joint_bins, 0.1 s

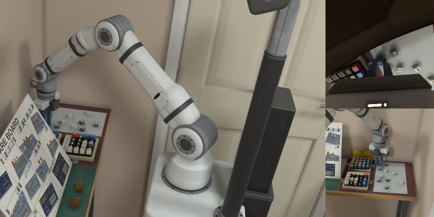R joints 24 49 87 0 44 -10, 620 -251 20, 0 0 -100, -24 -97 0, 17. Torso joints 535. Base. Camera 120 1109 977, 4 -86 -51, -98 -12 13

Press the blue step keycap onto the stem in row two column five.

128 122 134 128 129 124 0 128 128 128 128
